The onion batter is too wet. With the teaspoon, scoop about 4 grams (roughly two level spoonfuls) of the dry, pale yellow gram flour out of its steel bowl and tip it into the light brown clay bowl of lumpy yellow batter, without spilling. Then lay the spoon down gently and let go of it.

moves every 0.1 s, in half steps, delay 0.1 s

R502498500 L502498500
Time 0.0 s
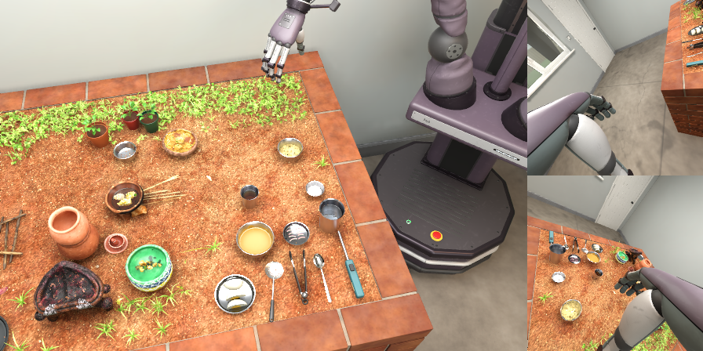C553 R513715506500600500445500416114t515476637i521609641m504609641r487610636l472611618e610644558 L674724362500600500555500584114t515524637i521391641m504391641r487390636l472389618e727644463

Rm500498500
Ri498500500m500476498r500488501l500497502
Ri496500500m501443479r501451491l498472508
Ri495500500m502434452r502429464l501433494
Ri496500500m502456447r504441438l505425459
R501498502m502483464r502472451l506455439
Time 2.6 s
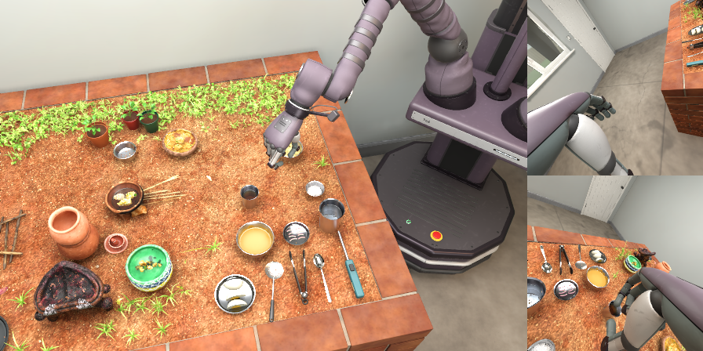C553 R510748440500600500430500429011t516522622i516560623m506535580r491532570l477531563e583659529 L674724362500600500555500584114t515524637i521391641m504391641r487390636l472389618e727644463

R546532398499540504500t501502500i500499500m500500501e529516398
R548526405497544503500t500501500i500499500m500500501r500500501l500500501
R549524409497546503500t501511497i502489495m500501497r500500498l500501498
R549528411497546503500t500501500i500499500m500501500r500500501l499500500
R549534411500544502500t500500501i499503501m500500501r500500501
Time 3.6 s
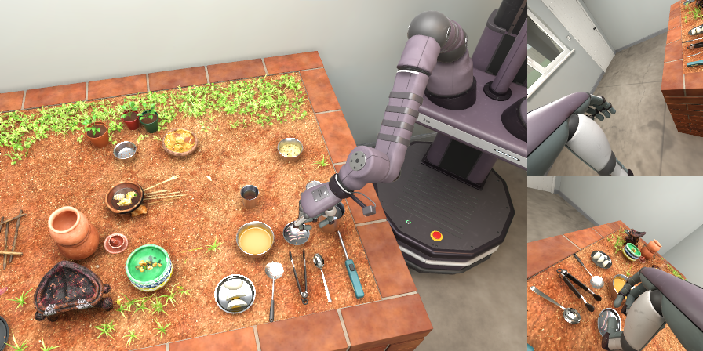C553 R529766399497600500403497477006t516526621i516558622m507535580r491532570l478532563e597677485 L674724362500600500555500584114t515524637i521391641m504391641r487390636l472389618e727644463

R521558456498508500500
R515544471
R508526485
hold
hold
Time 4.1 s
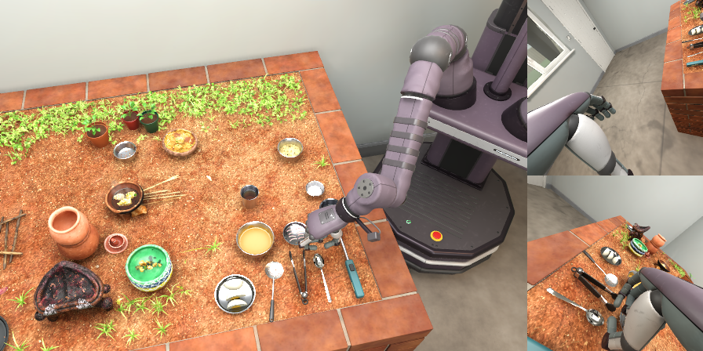C553 R533775392497600499402497481006t516526621i516558622m507535580r491532570l478532563e598684478 L674724362500600500555500584114t515524637i521391641m504391641r487390636l472389618e728644463

hold
hold
hold
R499496504
hold
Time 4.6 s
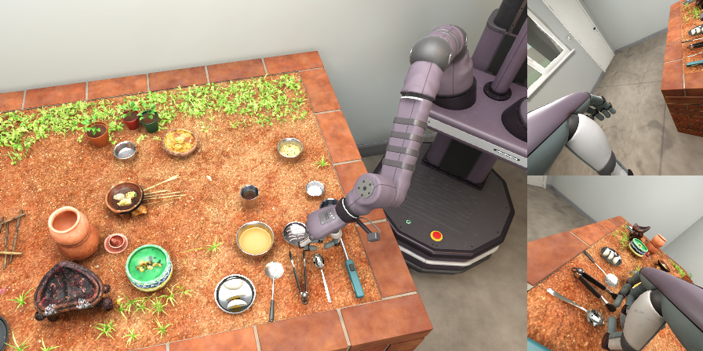C553 R532775392497600499402497480006t516526621i516558622m507535580r491532570l478532563e598685478 L674724362500600500555500584114t515524637i521391641m504391641r487390636l472389618e728644463

hold
R501496502
hold
hold
R500500498
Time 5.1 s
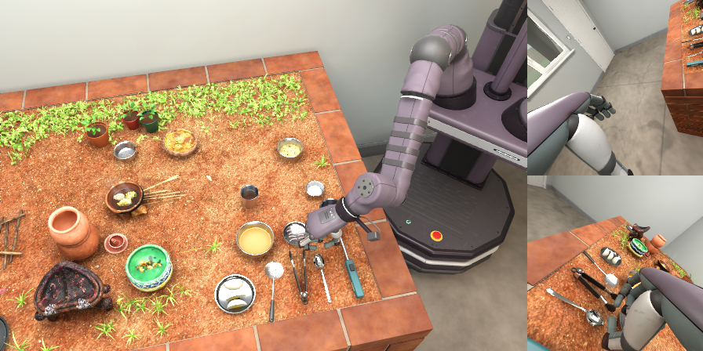C553 R532775392497600499402497480006t516526621i516558622m507535580r491532570l478532563e598684478 L674724362500600500555500584114t515524637i521391641m504391641r487390636l472389618e728644463

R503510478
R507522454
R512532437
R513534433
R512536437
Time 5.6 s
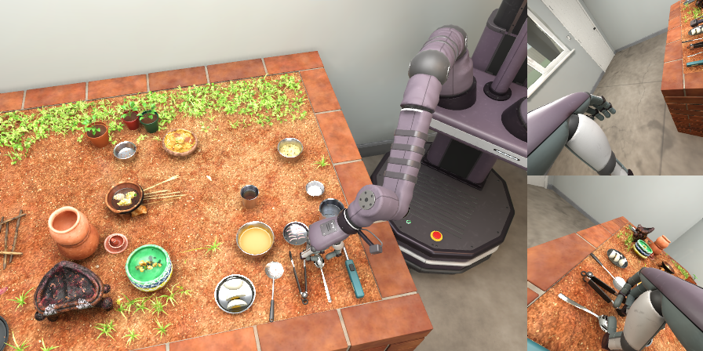C553 R534779384497600499402497480006t516526621i516558622m507535580r491532570l478532563e598692474 L674724362500600500555500584114t515524637i521391641m504391641r487390636l472389618e728644463

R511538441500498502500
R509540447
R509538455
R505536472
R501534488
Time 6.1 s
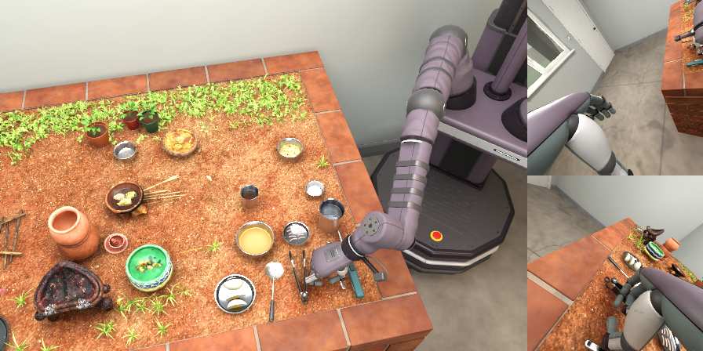C553 R536788371497600500402497479006t516526621i516558622m507535580r491532570l478532563e602721464 L674725362500600500555500584114t515524637i521391641m504391641r487390636l472389618e728644464

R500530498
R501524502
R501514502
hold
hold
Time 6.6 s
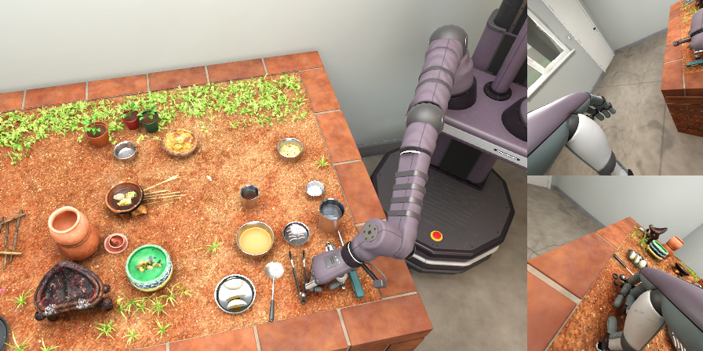C553 R536792370496600499402496479006t516526621i516558622m507535580r491532570l478532563e603728463 L674724362500600500555500584114t515524637i521391641m504391641r487390636l472389618e728644463

Ri500500501
Rt501499502
R501506504
R501490504i500501501
R503472505500500498500
R508456516501500494500
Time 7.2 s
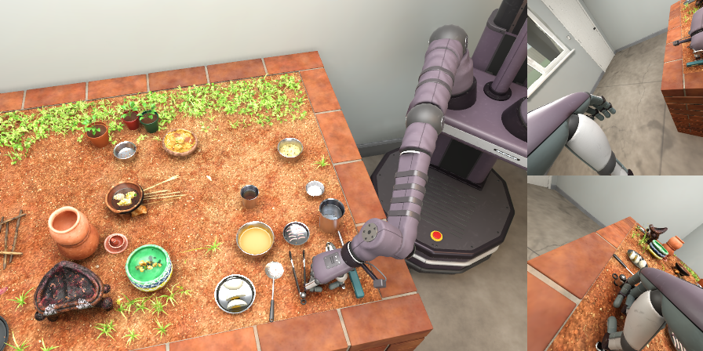C553 R536791370497600499402497480006t516525622i516559623m507535580r491532570l478532563e603726463 L674725362500600500555500584114t515524637i521391641m504391641r487390636l472389618e727644463

R514446536502498490500e487374519
R518456558504498484500t500500499
R521470573504498483500
R524486576502498482500
R525498574504498484500
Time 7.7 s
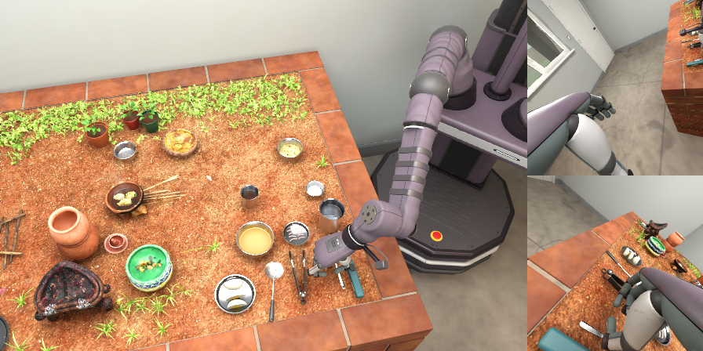C553 R540783381507600501403507478007t517525622i516559623m507535580r491532570l478532563e600699470 L674724362500600500555500584114t515524637i521391641m504391641r487390636l472389618e728644463

R523508564503498486500
R518516552
R511522532501500494500
R504526516
R500526506
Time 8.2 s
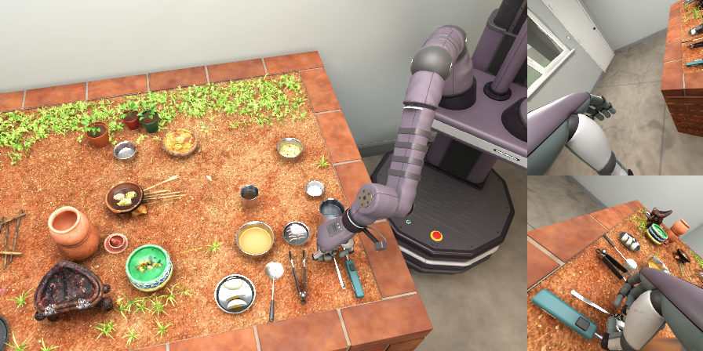C553 R544787391513599503403513478007t517525622i516559623m507535580r491532570l478532563e599690474 L674724362500600500555500584114t515524637i521391641m504391641r487390636l472389618e728644463

R500524502
hold
hold
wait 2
Rt500505500i500494500
hold
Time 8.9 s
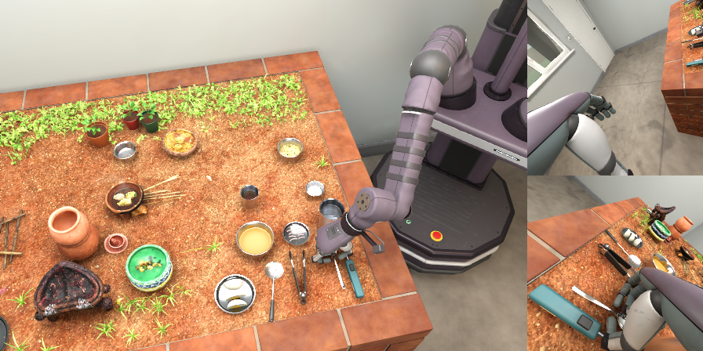C553 R544790391513599503403514478006t517525622i516559623m507535580r491532570l478532563e599691474 L674724362500600500555500584114t515524637i521391641m504391641r487390636l472389618e728644463

Ri501494499
Ri501494499
Rt500501500i501494500
Rt500502500i500495500
Rt500503500i500496500
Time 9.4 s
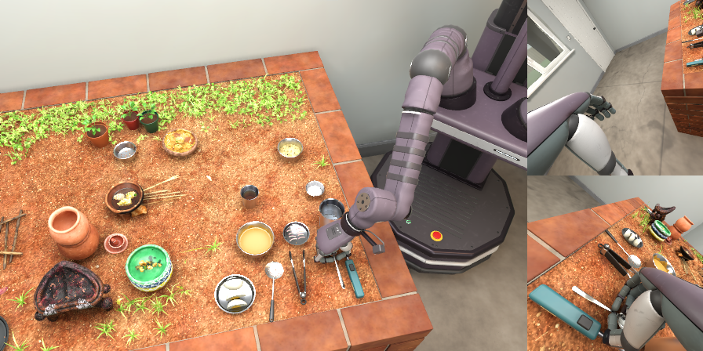C553 R544790391513599503403514478000t517531622i517549623m507535579r491532570l478532563e599691474 L674724362500600500555500584114t515524637i521391641m504391641r487390636l472389618e728644463

Rt500503500
Rt500500499i500498498r500500499
Rt500502498i501496497m500500497r500500496l500500497
Rm500500496
Rt501503499i501496499m500500496r500500496l500500497
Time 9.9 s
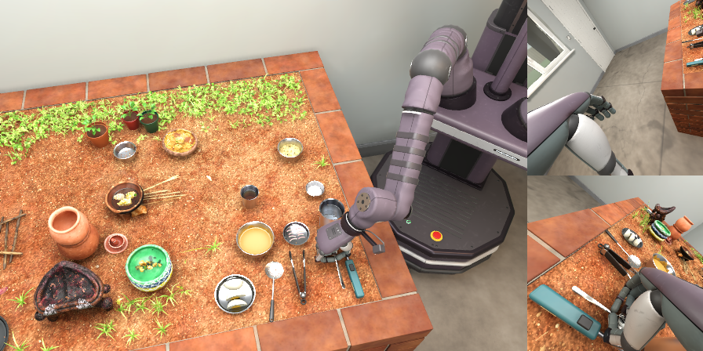C553 R544790391513599503403514478000t517532621i518547622m507535578r491532568l478532561e599691474 L674724362500600500555500584114t515524637i521391641m504391641r487390636l472389618e728644463

Rt501504499m500500496r500501496l500501497
Rm500500496l500501497
Rm500500496r500501497l500501497
Rm500500496r500501497l500501497
R500494502
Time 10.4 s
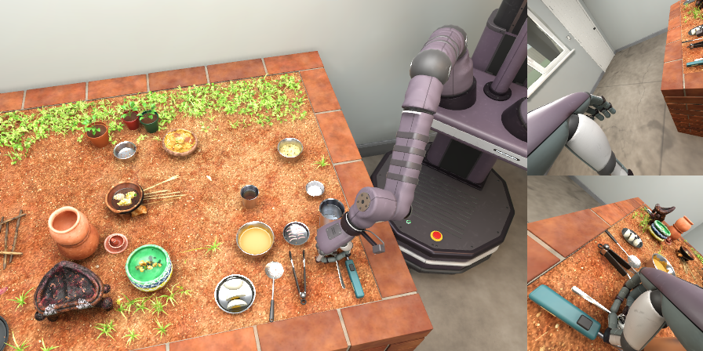C553 R544790391513599503403514478000t517532621i518546622m507535571r491533562l478533556e599691474 L674724362500600500555500584114t515524637i521391641m504391641r487390636l472389618e728644463

R496484501m500501498r500501498l499501498
R486478499500500502500
R470482495499500506500m500502499r500501499
R460494494498500510500
R456504493498500510500
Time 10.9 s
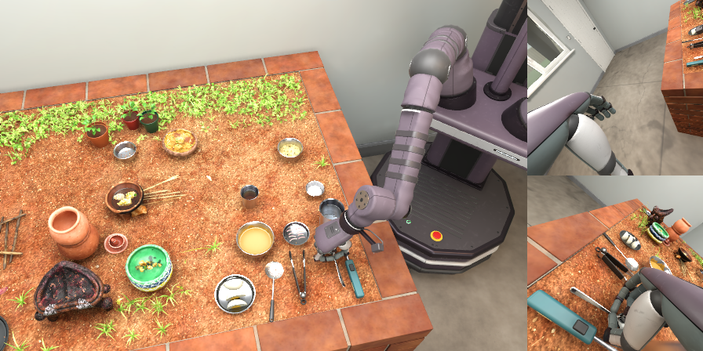C553 R541787390511599503403512478000t517532621i518546622m507536568r491535560l477534554e598692474 L674724362500600500555500584114t515524637i521391641m504391641r487390636l472389618e728644463

R467510494498500508500
R478516497
R490516500t500502499i500499499
R496510501500500502500t500500499i500499500
Rt500498500i500502500
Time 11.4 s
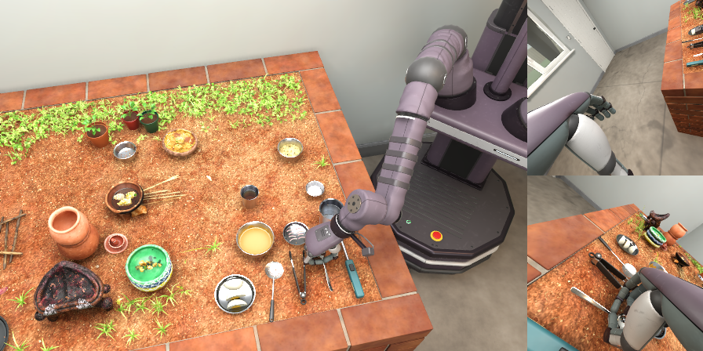C553 R535789389507600502403507478000t517532621i518546622m507537568r491535559l477534554e597696472 L674724362500600500555500584114t515524637i521391641m504391641r487390636l472389618e728644463

R501504502t500495500i500504500
Rt499490501i499513500m500499503r500499503l500499502
Rt499492501i498514501m500499507r500498506l501498505
Rt500499500i498512500m500499509r500499507l501498506
Rt500503500i499502500m499499507r500498506l501499505
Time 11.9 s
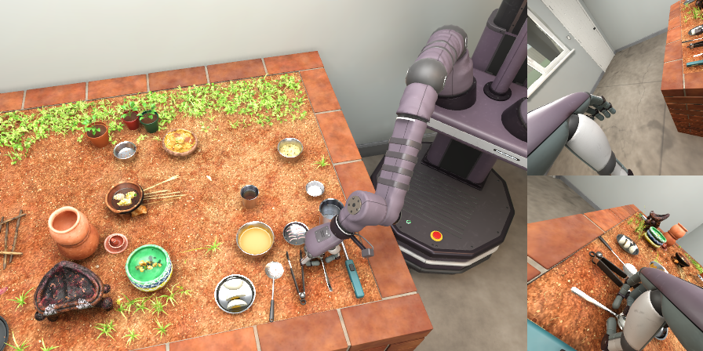C553 R534790389507600502403507478009t516522622i517557622m507536571r491534562l477533556e597697472 L674724362500600500555500584114t515524637i521391641m504391641r487390636l472389618e728644463

Ri500498500m499500505r500499504l500499504
Rr500499503
hold
Rm500500501
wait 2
R503498503497500514500
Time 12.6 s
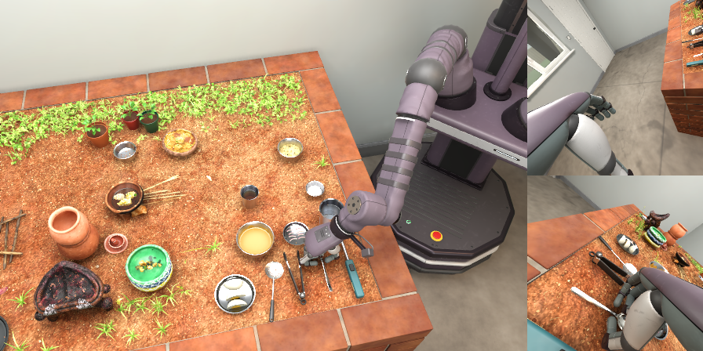C553 R534790389507600502403507478006t516526622i516559623m506535580r491532570l478531562e597697472 L674724362500600500555500584114t515524637i521391641m504391641r487390636l472389618e728644463

R505498503494500525500t500504500i500495500
R505498503494500523500
Ri500495500
Rt501502500i501495500
Ri501495500
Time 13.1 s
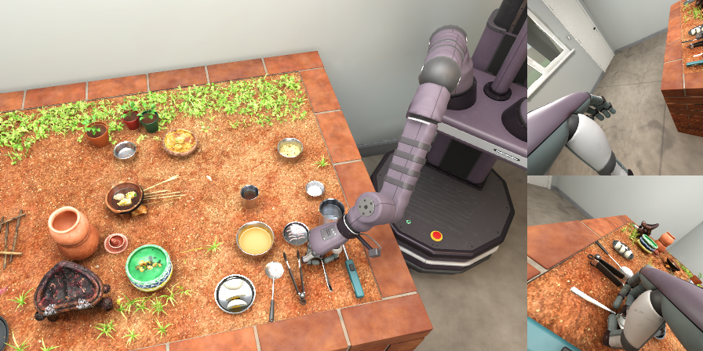C553 R534790389495600499403495478000t516530622i517555623m506535579r491532570l478531562e604694470 L674724362500600500555500584114t515524637i521391641m504391641r487390636l472389618e728644463

Rt501502500i501494500
Rt500502500i500494500
Rt500503500i500495500
Rt499499500i500499499
R501498502t500501499i501497497m500500499r500500499l500501499
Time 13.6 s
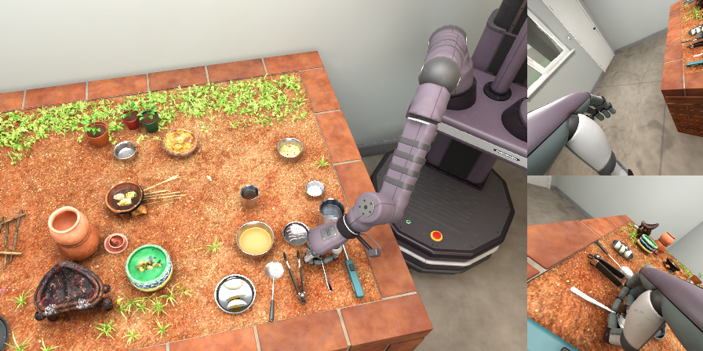C553 R534790389495600499403495478000t517531622i517549624m506535579r491532570l478531562e604694470 L674724362500600500555500584114t515524637i521391641m504391641r487390636l472389618e728644463

R501498502500500498500t500502498i501496496m500500496r500500496l500500497
R500496500503500488500t501504498i501495498l500500497
R496494499504500476500m500500496r500500496l500501497
R494496500506500468500i500497499m500500496r500501496l500501497
R494496500507498465500t500504499i500497499m500500496l500501497
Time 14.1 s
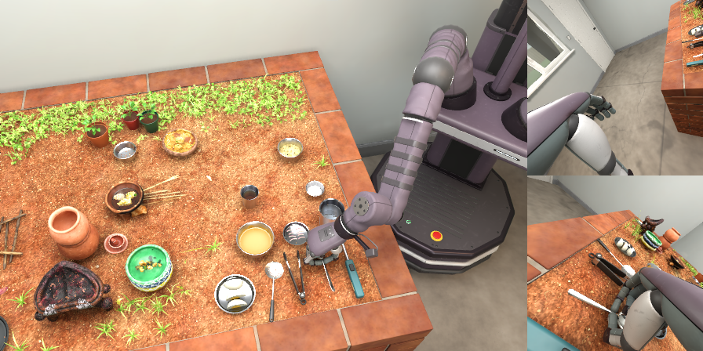C553 R535790388503600501403503478000t517532621i518547623m507535575r491532565l478532559e601695471 L674724362500600500555500584114t515524637i521391641m504391641r487390636l472389618e728644463

R494500500509498465500t500504499i500497499m500500496r500501497l500501497
R494502500506500467500t500503499
R497502503504500476500t500501499i500499499m500500501r500500501l500500501
Rt500499500i500501500l500499502
Rt500496500i500504500
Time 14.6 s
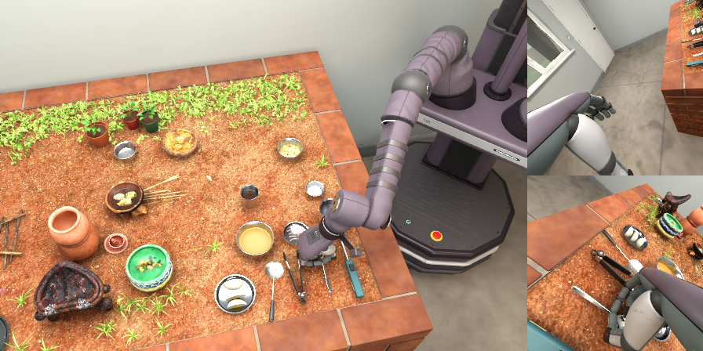C553 R535789388526596505406526478000t517532621i518546623m507535572r491533563l478533557e590707472 L674724362500600500555500584114t515524637i521391641m504391641r487390636l472389618e728644463

R501504504502500499500t499494500i499506500m500500502
Rt499493501i498514500m500500503r500499503l500499503
Rt499497500i498512500m500499504r500499505l500499504
Ri499508500m500499504r500499505
Rt500501500m500501504r500500504l500500502
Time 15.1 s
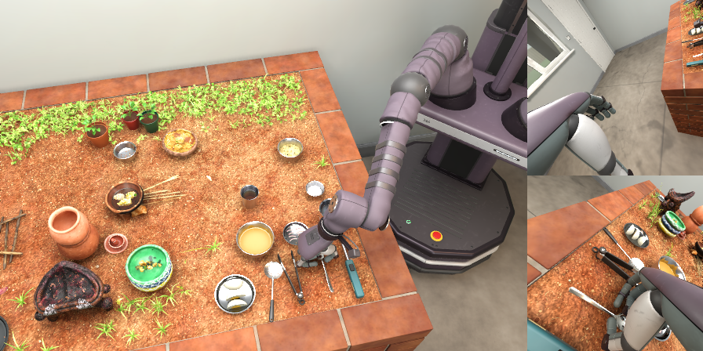C553 R535790389527596506406527478007t516525621i516560622m507534576r491532568l478532561e590708472 L674724362500600500555500583114t515524637i521391641m504391641r487390636l472389618e728644463

R500498502m500501503l500500502
hold
Ri500499500m500500501
Ri500498500m500500501
hold
Ri500498500
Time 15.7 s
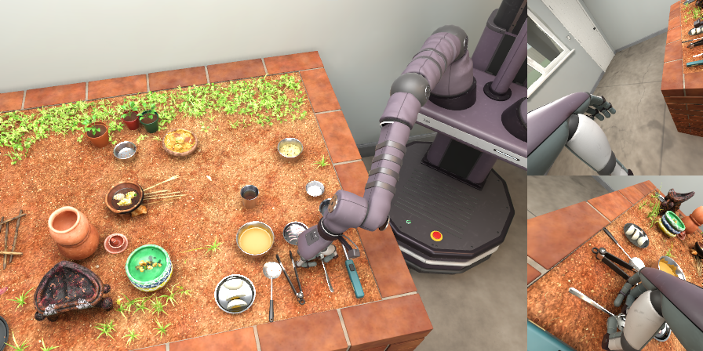C553 R535790389527596507406527478006t516525622i516559623m507535580r491532570l478532563e590709472 L674724362500600500555500584114t515524637i521391641m504391641r487390636l472389618e728644464

hold
R503498503
hold
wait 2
R505500497497498514500
R508504494494496525500
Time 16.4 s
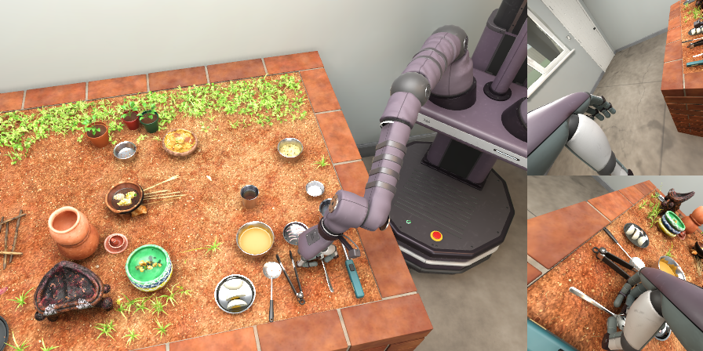C553 R535790389526596506406527478006t516526622i516559623m507535580r491532570l478532563e591707472 L674724362500600500555500584114t515524637i521391641m504391641r487390636l472389618e728644463

R508504492491496535500
R503504495492498533500
R499502496491500527500
R497500497494500517500
R496498499
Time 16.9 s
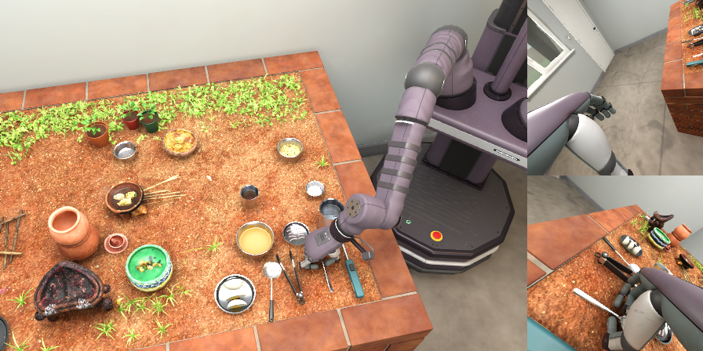C553 R534791386504600501403505475006t516526622i516559623m507535580r491532570l478532563e599698470 L674724362500600500555500584114t515524637i521391641m504391641r487390636l472389618e728644463

R496498501499500504500
hold
R498498501
hold
hold
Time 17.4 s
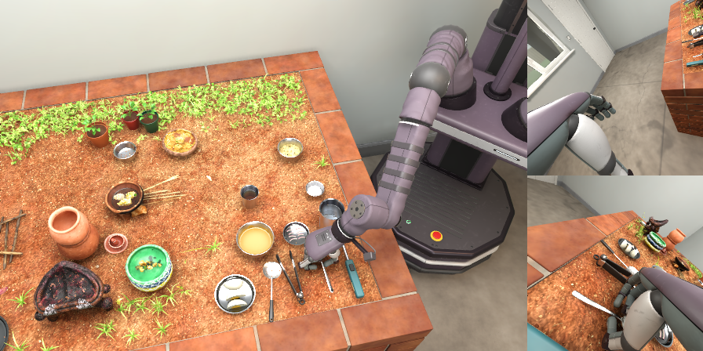C553 R534791386502600500403502475006t516526622i516559623m507535580r491532570l478532563e599698470 L674724362500600500555500584114t515524637i521391641m504391641r487390636l472389618e728644463

hold
hold
R511490482499498504500
R520484462498494508500
R527484451498492508500
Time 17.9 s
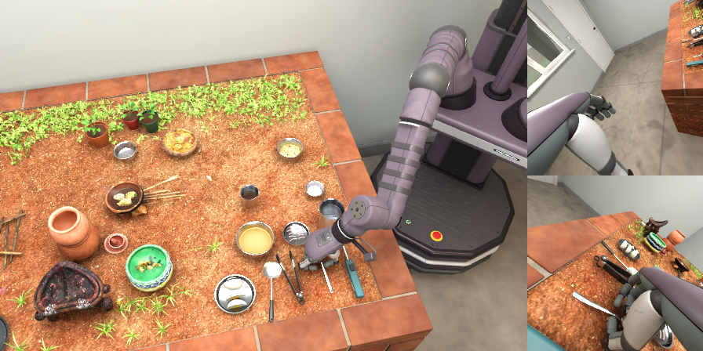C553 R535790383500600500403500474006t516526622i516559623m507535580r491532570l478532563e601699469 L674724362500600500555500584114t515524637i521391641m504391641r487390636l472389618e728644463

R523492458498492508500
R513504474
R507514487
R500518498
R500518502
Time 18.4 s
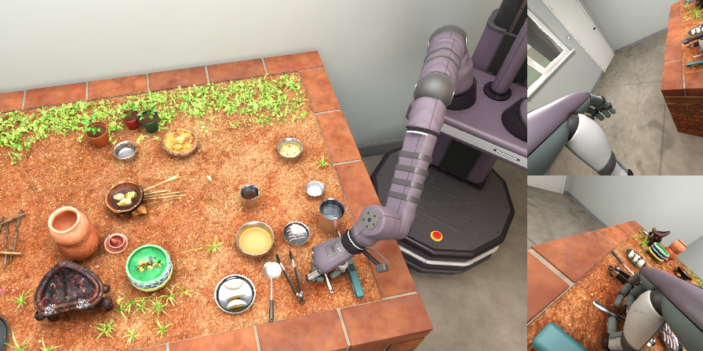C553 R537791377497600499404496471006t516526622i516559623m507535580r491532570l478532563e603704466 L674724362500600500555500584114t515524637i521391641m504391641r487390636l472389618e728644463

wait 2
R501508504
hold
Rt501500501
Ri500500501
R501504504
R500500502t501504501i500495501
hold
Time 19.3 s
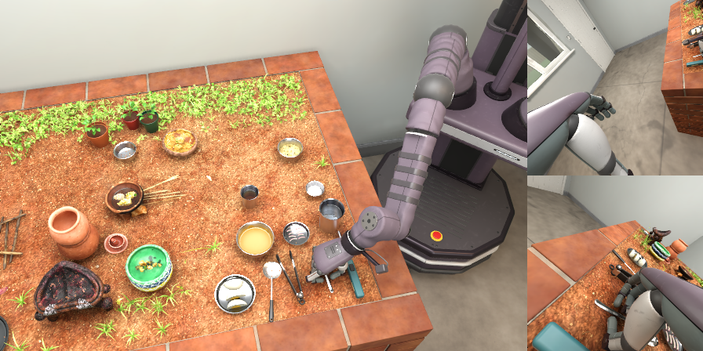C553 R537792377497600499404496471006t516525621i516559623m507535580r491532570l478532563e603705466 L674724362500600500555500584114t515524637i521391641m504391641r487390636l472389618e727644463

R501500504t501504500i501495500
Rt500503500i501494500
hold
R501500502i500495500
Rt500502500i500494500
